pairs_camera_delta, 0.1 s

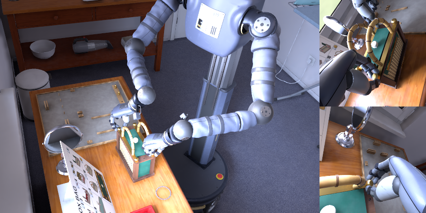R -175 93 1459, -9 74 67, -99 -16 5, 10, tips 15 35 124, 24 61 125, 6 59 125, -10 43 56, -22 42 51. L -27 192 1369, -9 74 67, 95 28 -18, 9, tips 16 -35 124, 24 -60 126, 7 -59 125, -10 -43 56, -22 -42 51. Base. Camera 1202, 9 -74 -67

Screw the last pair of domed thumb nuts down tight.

R: position x=+0 y=+0 z=-1 rotation rx=+1.4 ry=-11.5 rz=-10.3 grip=+2 thumb thumb_x=+0 thumb_y=-2 thumb_z=+0 index index_x=+0 index_y=+1 index_z=+0 middle middle_x=+0 middle_y=+1 middle_z=+0 ring ring_x=+0 ring_y=+0 ring_z=+0 little little_x=+0 little_y=+0 little_z=+0 | L: position x=+1 y=-1 z=+0 rotation rx=+1.1 ry=-9.8 rz=-9.1 grip=+2 thumb thumb_x=+0 thumb_y=+1 thumb_z=+0 index index_x=+0 index_y=-2 index_z=+0 middle middle_x=+0 middle_y=-2 middle_z=+0 ring ring_x=+0 ring_y=+1 ring_z=+0 little little_x=+1 little_y=+1 little_z=+1 | base forward=+0 left=+0 turn_left=+0.0
